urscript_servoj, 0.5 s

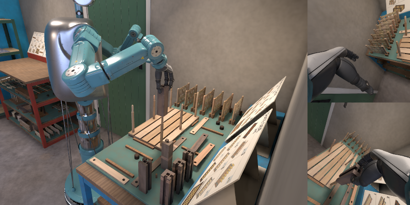R joints -38 62 64 112 96 -82 -30, 309 -496 337, 0 0 -100, 87 50 0, 31, tips 15 22 124, 21 68 126, 4 69 125. L joints 50 7 -42 113 13 -115 46, 471 53 325, 0 0 -100, -100 1 0, 96, tips 15 12 123, 21 -106 124, 4 -106 125. Torso joints 421. Base. Camera -56 -1232 655, 36 83 -43, 92 -39 2
servoj([-0.6717, 1.0836, 1.1115, 1.9634, 1.6743, -1.4350, -0.5226]) # right
rq_move(171) # right
set_thumb([0.015, 0.022, 0.124]) # right
set_index([0.021, 0.068, 0.126]) # right
set_middle([0.004, 0.069, 0.125]) # right
servoj([0.8780, 0.1158, -0.7279, 1.9687, 0.2351, -2.0091, 0.8047]) # left
rq_move(0) # left
set_thumb([0.015, 0.012, 0.123]) # left
set_index([0.021, -0.106, 0.124]) # left
set_middle([0.004, -0.106, 0.125]) # left
set_torso([0.421])
set_base([0.000, 0.000, 0.0000])

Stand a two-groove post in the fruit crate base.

servoj([-0.7078, 1.0750, 1.0898, 1.9657, 1.6632, -1.3803, -0.5493]) # right
rq_move(211) # right
set_thumb([0.016, 0.035, 0.122]) # right
set_index([0.020, 0.059, 0.124]) # right
set_middle([0.004, 0.065, 0.124]) # right
servoj([0.8786, 0.1157, -0.7277, 1.9691, 0.2352, -2.0100, 0.8047]) # left
set_base([0.000, 0.000, -0.0001])
